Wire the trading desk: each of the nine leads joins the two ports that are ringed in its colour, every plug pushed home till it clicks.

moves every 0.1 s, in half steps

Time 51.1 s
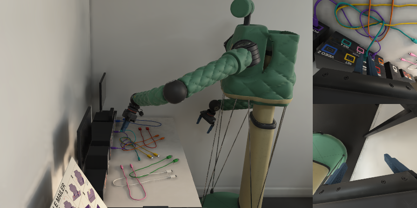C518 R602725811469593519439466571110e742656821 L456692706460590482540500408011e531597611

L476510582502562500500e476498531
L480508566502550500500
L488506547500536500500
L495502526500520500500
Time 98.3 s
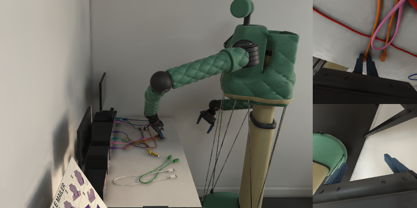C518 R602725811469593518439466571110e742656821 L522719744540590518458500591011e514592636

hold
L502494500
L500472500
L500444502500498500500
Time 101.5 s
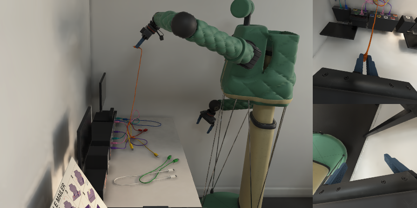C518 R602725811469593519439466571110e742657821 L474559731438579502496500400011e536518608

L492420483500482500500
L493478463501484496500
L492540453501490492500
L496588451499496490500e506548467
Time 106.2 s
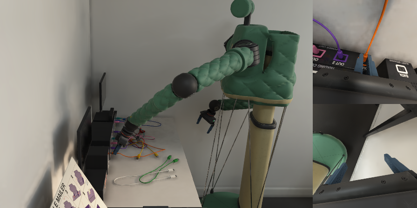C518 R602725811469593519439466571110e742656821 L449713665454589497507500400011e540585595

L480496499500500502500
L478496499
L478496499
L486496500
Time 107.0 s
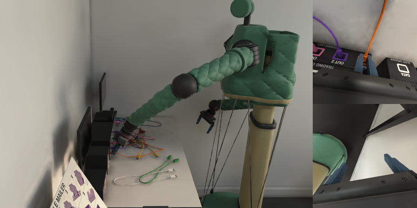C518 R602725810469593519439466571110e742657821 L447713665453588496507500400011e540585596

hold
L504496502500500500513
hold
hold
hold
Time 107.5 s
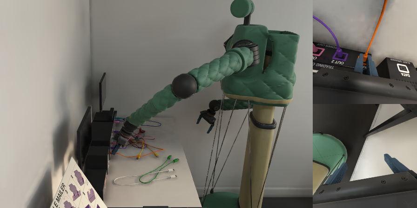C518 R602725811469593519439466571110e742656821 L447713665453588496507500400011e540585596

hold
hold
hold
hold
L504492502
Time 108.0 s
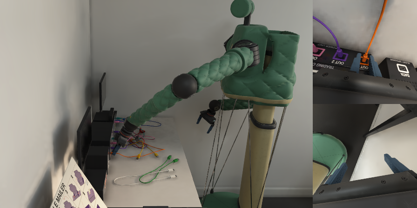C518 R602725811469593519439466571110e742656821 L448713665454588496507500400024e540585596

L516470502
L532442504e517470476
L546418506e527454465
L559408515500502500500
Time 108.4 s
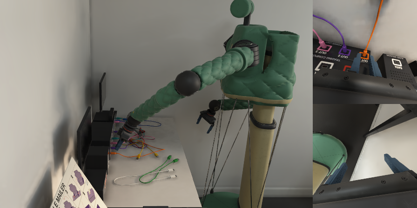C518 R602725811469593519439466571110e742656821 L453702666453588496507500400024e545579590

L573440542500506498500
L586478567500512498500e507500495
L592500584500514498500e493508507
L596504589500514498500
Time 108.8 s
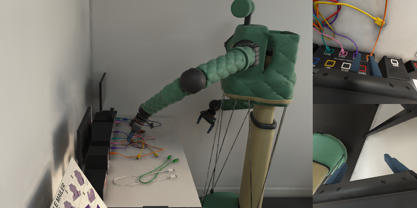C518 R602725811469593519439465571110e742656821 L471695678454589500500500400024e548577587

L596506587500514498500
L594504584500514498500e484522518
L598508587500514498500e474522527
L590514582500514498500
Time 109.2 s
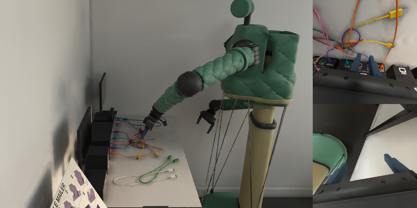C518 R602725811469593519439466571110e742656821 L491696697455589505489500401024e544582591

L576536570500512498500
L558558554500508498500
L533572528e482548534
L513574510500502500500e489542527
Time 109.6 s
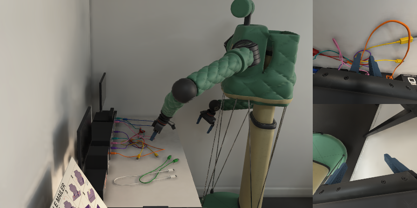C518 R602725811469593518439466571110e742656821 L504708708457590507483500401024e540592598

L504562502e494534519
L502546502
L502524500
hold
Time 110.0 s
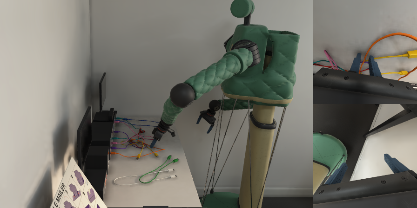C518 R602725811469593519439466571110e742656821 L504719708457590508483500401024e539598601

hold
hold
L502496502500500500476
hold
hold
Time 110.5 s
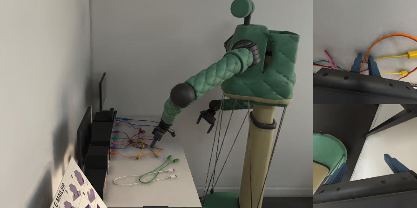C518 R602725811469593519439466571110e742656821 L504719708457590508483500401020e539598601

L502498500
hold
hold
hold
L526490499500500500508
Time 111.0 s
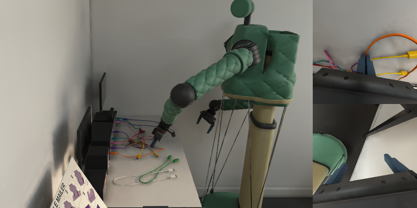C518 R602725811469593519439466571110e742656821 L504719708457590508483500401003e539598601

L551482498
L565478496500500500508e519498478
L569478495500502500500e516496482
L569476493500506500500e521496480
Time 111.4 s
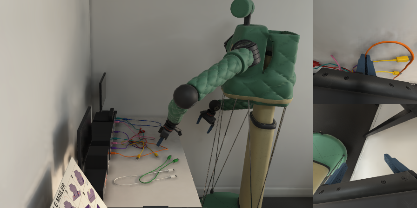C518 R602725811469593519439466571110e742656821 L514716707457590508483500402004e543598597

L570476491498508500500e525496475
L570476491498510500500e526494473
L568476488500514500500e528488469
L567474482500516498500e535482462
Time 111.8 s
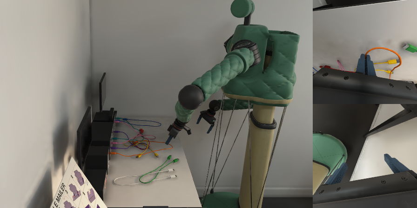C518 R602725811469593519439466571110e742657821 L530711704457590511475500403004e549597591

L566470476500520498500e552484454
L561468467500522500500e572484441
L554466458500524500500e576470437
L547464449500524498500e591462431
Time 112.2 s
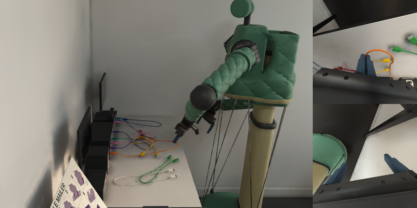C518 R602725811469593519439466571110e742656821 L541705698458589518460500408004e562593580

L538462440499522496500e595452433
L518458434500522498500e594438439
L502462436500520500500e598444444
L498464435500520500500e605450449
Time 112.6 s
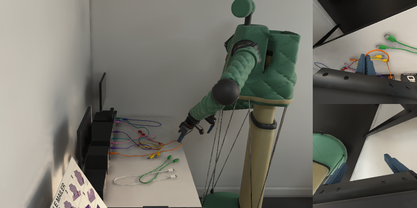C518 R602724810469593519439465571110e742656821 L546697683464590524445500416004e584581566

L498464435500518500500
L498464439500516500500
L498470451500514502500
L500482472
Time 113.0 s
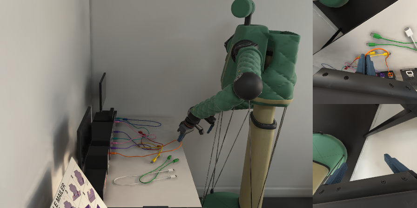C518 R602725811469593519439466571110e742657821 L545690671467590529435500424004e603572558

L501492492500502500500
hold
L502498502
hold
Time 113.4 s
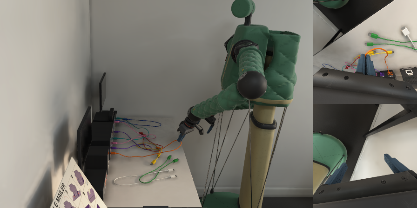C518 R602725811469593519439466571110e742657821 L545689669467590529435500424004e605571558

hold
L504498501
L504498501
L504498501
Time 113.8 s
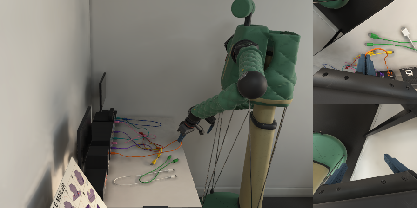C518 R602725811469593519439466571110e742657821 L545689669467590529435500424004e605571558

hold
hold
hold
L490476513498496500500
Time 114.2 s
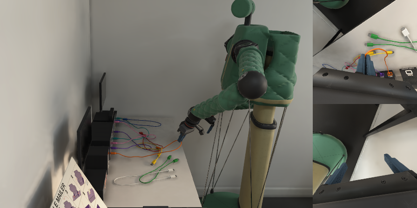C518 R602725811469593519439466571110e742657821 L545689669467590529435500424004e605571558

L477452525498492500500
L465436534500488500500
L459424539500486500500
L459422537500486500500
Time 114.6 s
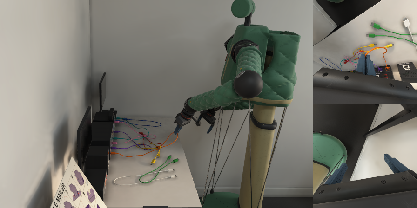C518 R602725811469593519439466571110e742657821 L538677675465590526441500419004e600571559

L458418531500484502500
L457418523500482502500
L454416514500482500500e477482507
L455418504500482500500e485478504
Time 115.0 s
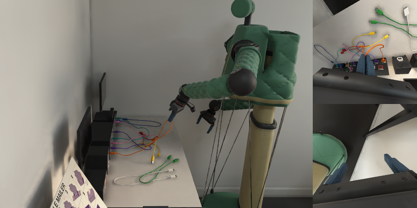C518 R602725811469593519439466571110e742657821 L528660680462590521452500412004e594568560

L454418496500482502500e492476503
L463432493500484500500e498482500
L470446494500486500500e500492500
L484468498
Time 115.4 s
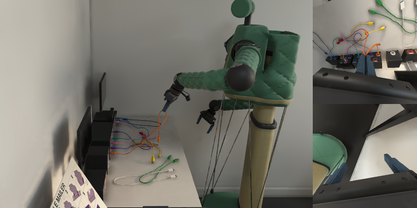C518 R602725811469593519439466571110e742657821 L519646679460590516463500407004e593565561

hold
hold
hold
hold
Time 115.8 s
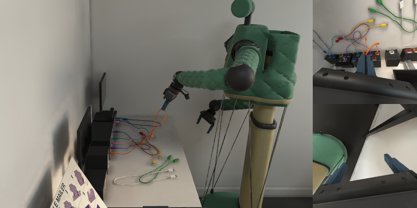C518 R602725811469593519439466571110e742656821 L518644679460590516464500407004e593565561

hold
hold
hold
hold
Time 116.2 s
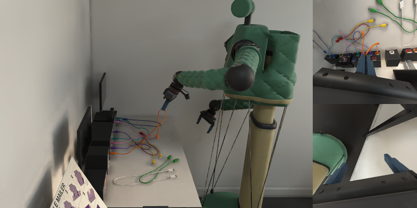C518 R602725811469593519439466571110e742656821 L518644679460590516464500407004e593565561

hold
hold
hold
hold
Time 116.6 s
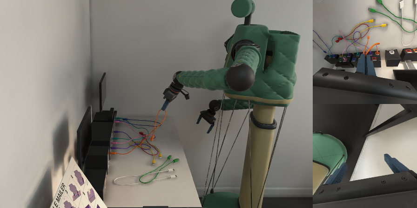C518 R602725811469593519439466571110e742656821 L518644679460590516464500407004e593565561

hold
hold
hold
hold
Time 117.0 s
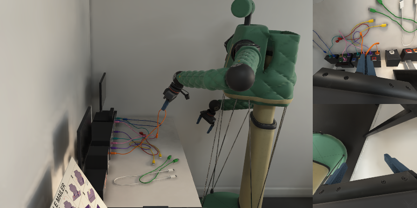C518 R602725811469593519439466571110e742656821 L518644679460590516464500407004e593565561

hold
hold
hold
hold
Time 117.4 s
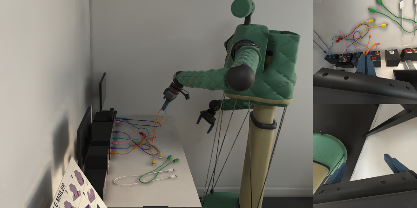C518 R602725811469593519439466571110e742656821 L518644679460590516464500407004e593565561

hold
hold
hold
hold
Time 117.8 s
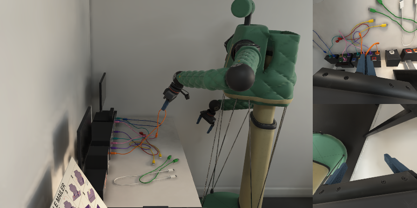C518 R602725811469593519439466571110e742656821 L518644679460590516464500407004e593565561

hold
hold
hold
hold
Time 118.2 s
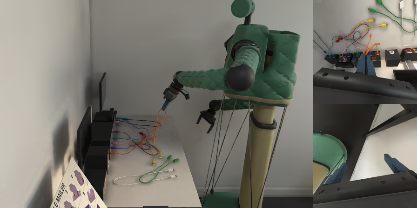C518 R602725811469593519439466571110e742656821 L518644679460590516464500407004e593565561

hold
hold
hold
hold
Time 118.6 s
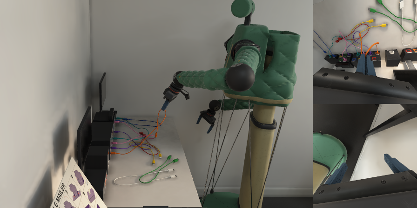C518 R602725811469593519439466571110e742656821 L518644679460590516464500407004e593565561

hold
hold
hold
hold
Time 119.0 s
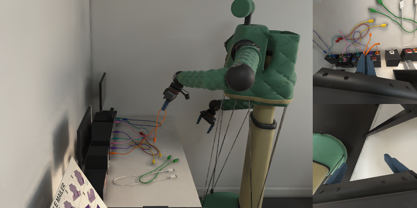C518 R602725811469593519439466571110e742656821 L518644679460590516464500407004e593565561

hold
hold
hold
hold
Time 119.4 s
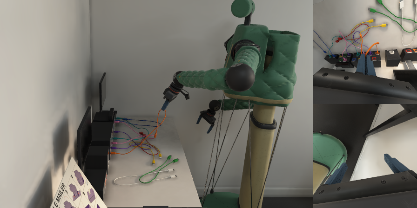C518 R602725811469593519439466571110e742656821 L518644679460590516464500407004e593565561

hold
hold
hold
hold
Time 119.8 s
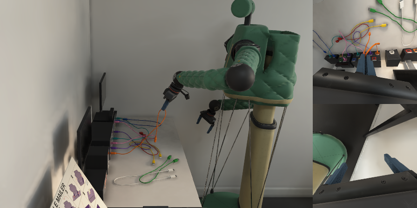C518 R602725811469593519439466571110e742656821 L518644679460590516464500407004e593565561

hold
hold
hold
hold
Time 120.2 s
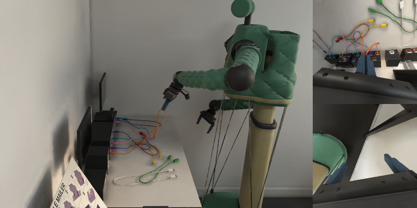C518 R602725811469593519439466571110e742656821 L518644679460590516464500407004e593565561

hold
hold
hold
hold
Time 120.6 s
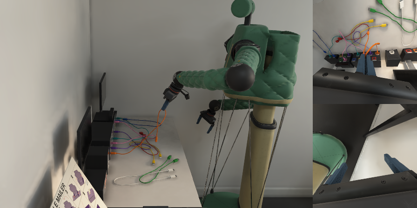C518 R602725811469593519439466571110e742656821 L518644679460590516464500407004e593565561

hold
hold
hold
hold
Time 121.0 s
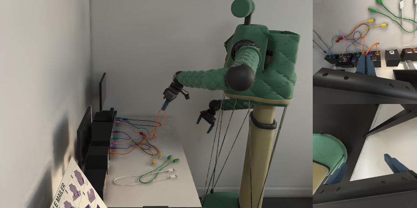C518 R602725811469593519439466571110e742656821 L518644679460590516464500407004e593565561

hold
hold
hold
hold
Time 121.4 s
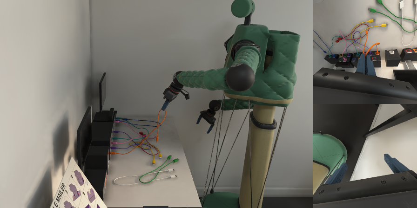C518 R602725811469593519439466571110e742656821 L518644679460590516464500407004e593565561

hold
hold
hold
hold
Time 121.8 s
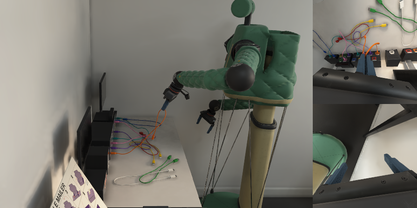C518 R602725811469593519439466571110e742656821 L518644679460590516464500407004e593565561

hold
hold
hold
hold
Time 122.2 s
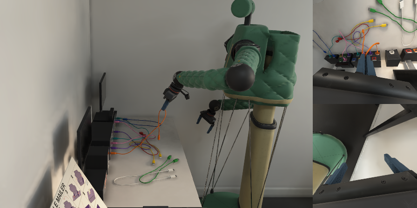C518 R602725811469593519439466571110e742656821 L518644679460590516464500407004e593565561

hold
hold
hold
hold
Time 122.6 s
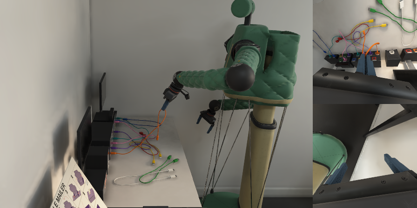C518 R602725811469593519439466571110e742656821 L518644679460590516464500407004e593565561

hold
hold
hold
hold
